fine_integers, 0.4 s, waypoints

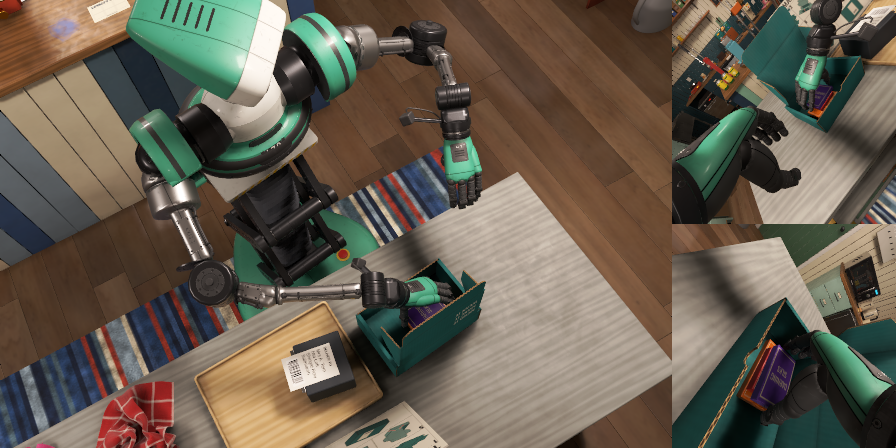R 566 70 911, 30 -2 -95, 6 100 0, 96, tips 15 -10 123, 21 104 125, 4 104 125, -13 104 122, -28 103 103. L 431 263 1065, 10 -4 -99, -85 51 -11, 52, tips 15 -13 124, 21 -80 125, 4 -80 125, -12 -81 122, -28 -83 109. Base. Camera 926 -293 2395, -40 20 -89, 60 79 -9
56584,7042,91144,860,28347,-116,9600,1473,-985,12324,2127,10358,12496,374,10434,12545,-1251,10430,12195,-2780,10299,10303,43128,26340,106539,-15160,26703,-1331,5200,1528,-1339,12402,2120,-8037,12512,399,-8042,12492,-1231,-8088,12158,-2773,-8268,10915,0,0,0

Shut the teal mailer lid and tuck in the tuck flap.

55233,5650,97055,833,28386,-211,9600,1479,-997,12321,2118,10360,12521,382,10473,12550,-1242,10403,12194,-2862,10280,10292,43120,26341,106542,-15168,26717,-1310,5227,1544,-1361,12401,2115,-8046,12529,403,-8022,12486,-1228,-8088,12159,-2777,-8308,10987,5,-12,-1
